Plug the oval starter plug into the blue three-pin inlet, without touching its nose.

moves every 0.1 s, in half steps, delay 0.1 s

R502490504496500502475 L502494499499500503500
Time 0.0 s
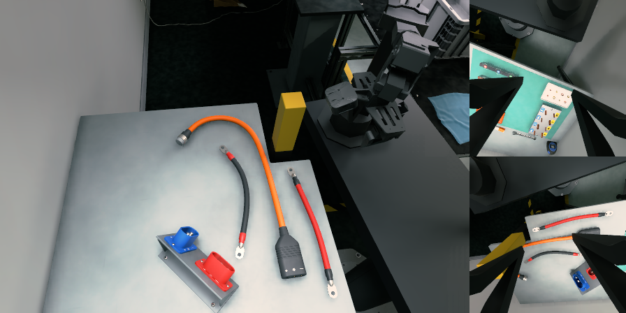C558 R570637353501600501526501403066 L607638183501600500525500403066

R486510493495490504500
R461544475492476506500
R438574457488460507500
R424594443484448509500
R417602438481440512500
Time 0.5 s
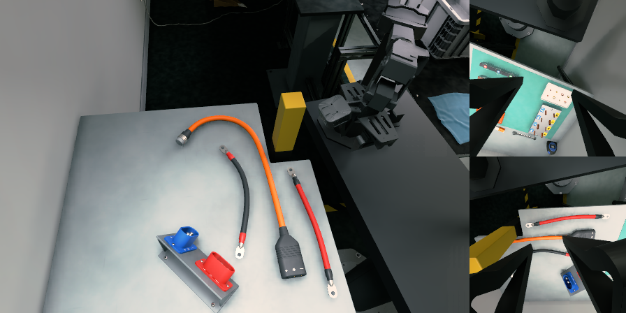C558 R563646348498600495543497410041 L607638183501600500525500403066

R415604434478434514500
R414606437476430515500
R418608440476428515500
R424610445474426515500
R433610450474426515500
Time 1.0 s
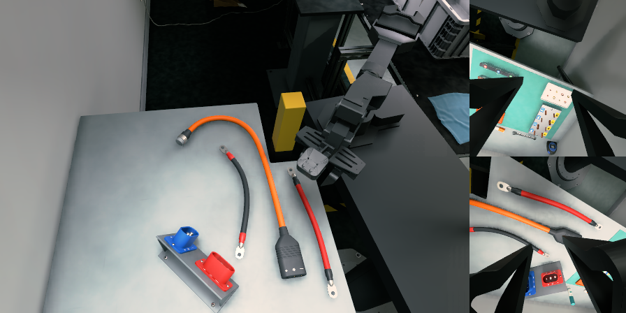C558 R547667335496598479582491443041 L607638183501600500525500403066

R443606457474426515500
R452602464476428515500
R462594473476432515500
R472586481478436514500
R482576488480442513500
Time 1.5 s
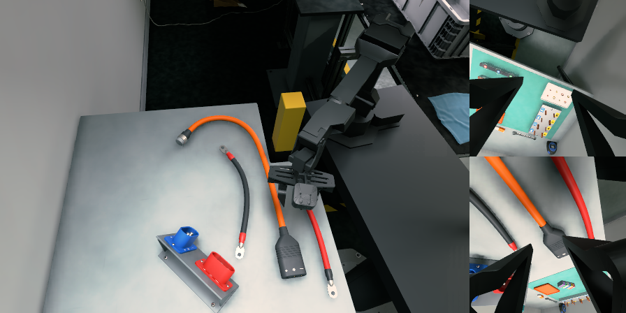C558 R539687328502593462600496493041 L607638183501600500525500403066

R488566492481448510500
R494548496483462507500
R495528498489478505500
hold
R497502499
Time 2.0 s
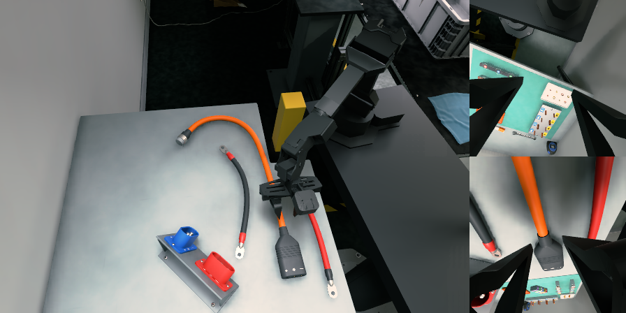C558 R538696328508589456598501519041 L607638183501600500525500403066

hold
hold
R497500499
R491514495496504500500
R486532493493506499500
R483544492490508498500
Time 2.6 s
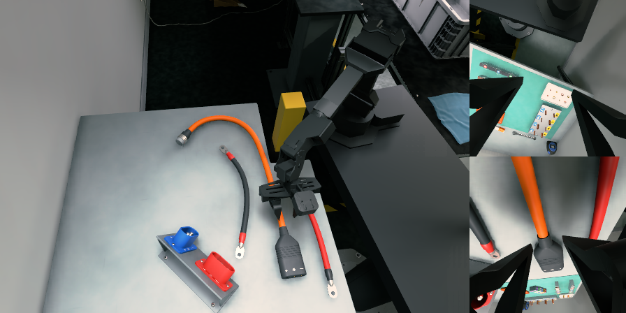C558 R537698327508589454598501519041 L607638183501600500525500403066

R482546493490508498500
R484542494488510497500
R487536495488510497500
R490526498488510497500
R493518499488510498500
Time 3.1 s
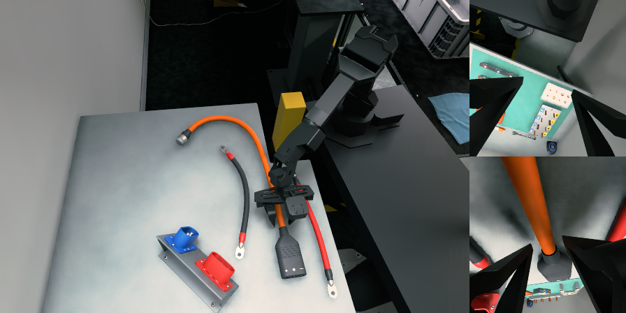C558 R535707326507585448599500514041 L607638183501600500525500403066

R493508499
hold
R497504499498502501460
R497504499498502501460
R497504499499500503460
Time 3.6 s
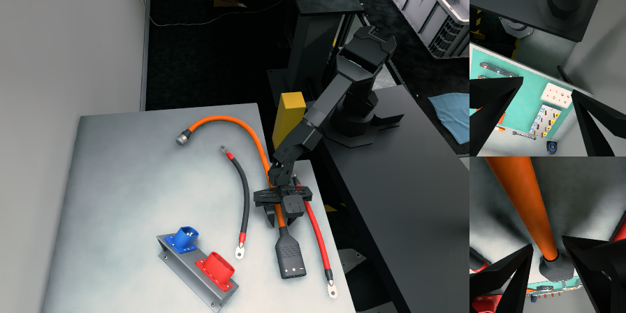C558 R535708326508583445599499511015 L607638183501600500525500403066

R491504499499502503500
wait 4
R491438493493500509500
R488380488490502517500
R489348494492508527500
R486330502493514540500
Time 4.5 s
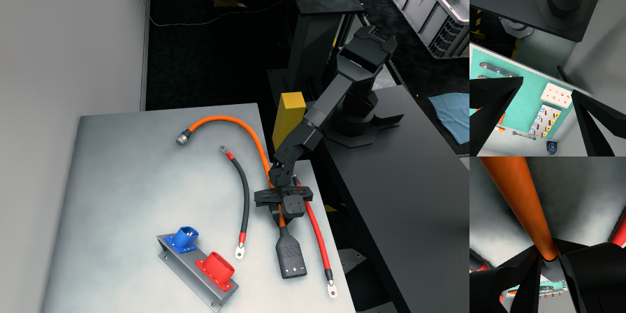C558 R535705326506584446599499510015 L607638183501600500525500403066

R481336512496520552500
R477350518501522563500
R474366526506524569500
R471376530509526572500
R467386534514524574500
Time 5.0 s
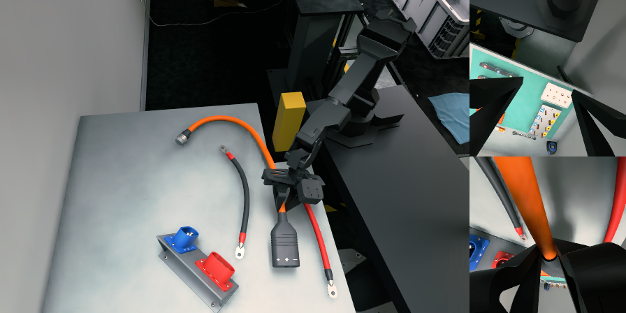C558 R531686330473584454596529497015 L607638183501600500525500403066

R464396537521522574500
R460416539528520571500
R457436538534518568500
R457440536535516566500
R457442531533514562500
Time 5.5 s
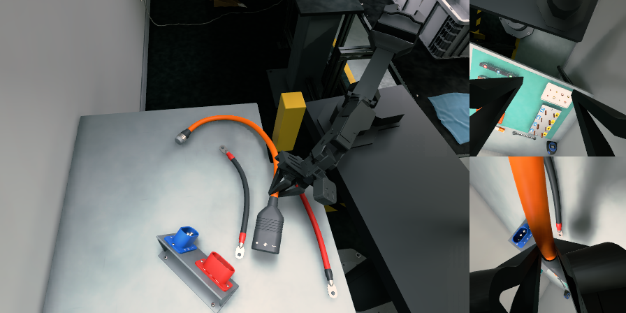C558 R523676338434571477574567492015 L607638183501600500525500403066

R460446524531512552500
R465446515525508544500
R475452507516504532500
R484456498507502521500
hold
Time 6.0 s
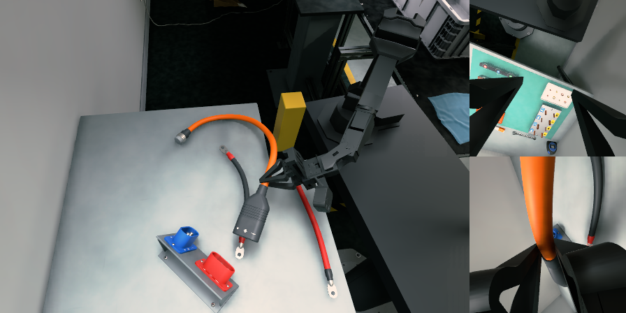C558 R517671342415553494553585501015 L607638183501600500525500403066

hold
hold
R495470493
R498472490497496503500
R511486474494490485500
R528502453490480465500
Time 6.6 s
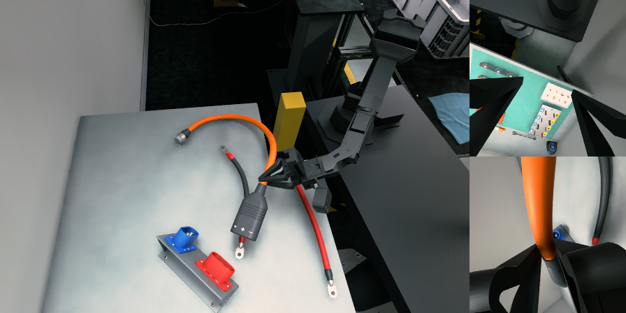C558 R517671342416554495554584502015 L607638183501600500525500403066

R542514441484470452500
R549522438478464449500
R553538445475464447500
R550552455474468448500
R542556460473472453500
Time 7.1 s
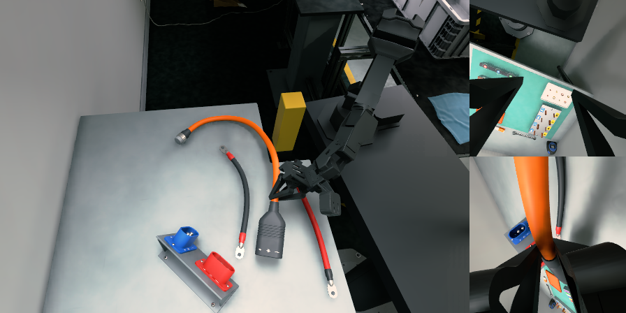C558 R527682332444579474579560512015 L607638183501600500525500403066

R532562469473476457500
R523562473471482462500
R514558477469488468500
R507554480471496473500
R500548485474500479500
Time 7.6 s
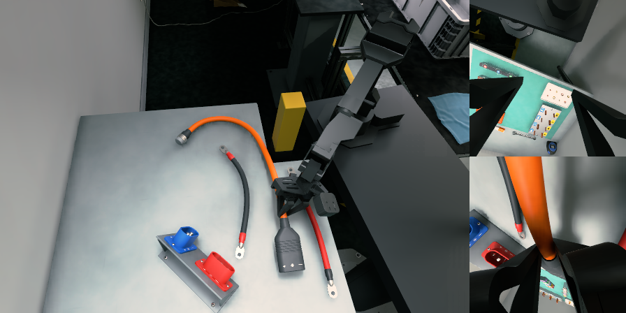C558 R534697327472585455591538516015 L607638183501600500525500403066

R498542490475504482500
R495536493479506487500
R494528496483508490500
R492520497486508493516
R491510499
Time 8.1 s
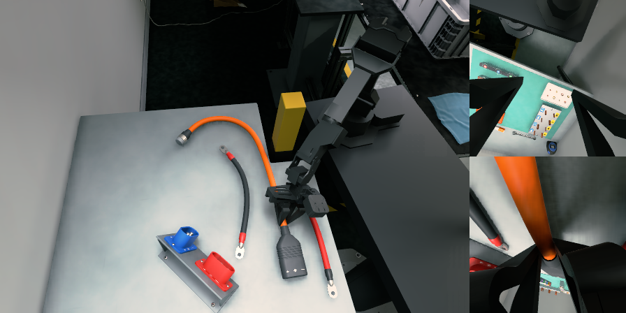C558 R535706326480582446595530512015 L607638183501600500525500403066

R491500499493504499500
hold
hold
hold
R502496490502502499500
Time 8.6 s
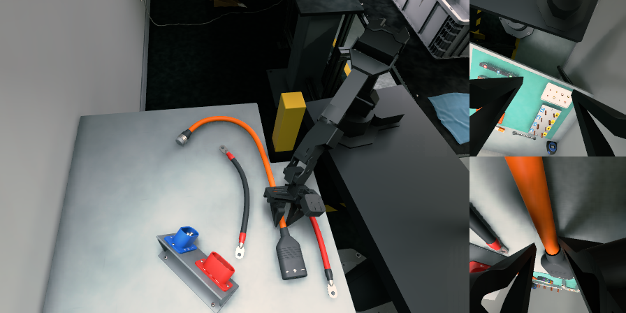C558 R534706326481581444595529510031 L607638183501600500525500403066

R507496480504502498500
R508496468506502498500
R506494463504502498500
R503498466504502500500
R501500471502500499468
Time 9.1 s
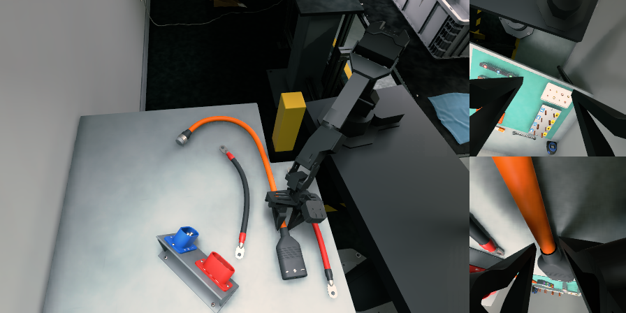C558 R535707323481583448596527508031 L607638183501600500525500403066

hold
hold
hold
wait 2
R498448490496494517500
R492402492494490533500
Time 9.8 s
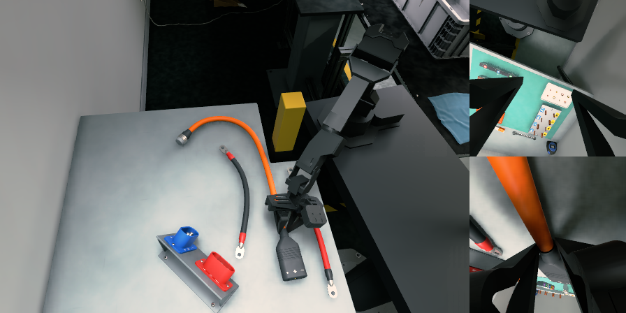C558 R535708322481584449596526508022 L607638183501600500525500403066

R488370497493486544500
R481350502492486551500
R472350510495494550500
R465364519502502549500
R453372527505512548500
